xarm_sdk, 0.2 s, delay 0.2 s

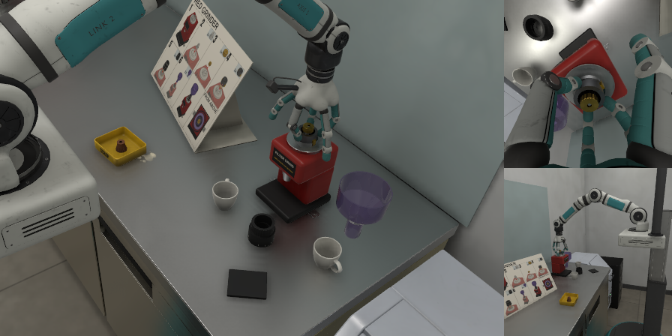R 728 16 217, 0 1 -100, 100 5 0, 44, tips 0 -29 147, 90 -29 144, 19 26 147, -17 25 147, -88 -29 145. Base. Camera -45 -662 975, 50 56 -66, 79 -60 9
arm.set_servo_cartesian([727.5, 16.4, 217.3, 179.8, -0.3, 92.6])
arm.set_gripper_position(239)
arm.move_thumb(0.0, -29.0, 147.1)
arm.move_index(89.6, -29.1, 144.3)
arm.move_middle(18.5, 25.6, 147.2)
arm.move_ring(-17.5, 24.5, 146.6)
arm.move_little(-88.5, -28.5, 144.8)
base.move(0.0, 0.0, 0.0)

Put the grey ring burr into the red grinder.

arm.set_servo_cartesian([727.2, 16.4, 216.9, 179.9, -0.3, 92.6])
arm.set_gripper_position(328)
arm.move_thumb(0.0, -38.2, 146.9)
arm.move_index(104.0, -33.6, 136.4)
arm.move_middle(22.9, 31.8, 146.3)
arm.move_ring(-21.8, 30.6, 146.6)
arm.move_little(-103.3, -33.8, 136.9)
base.move(0.0, 0.1, 0.0)
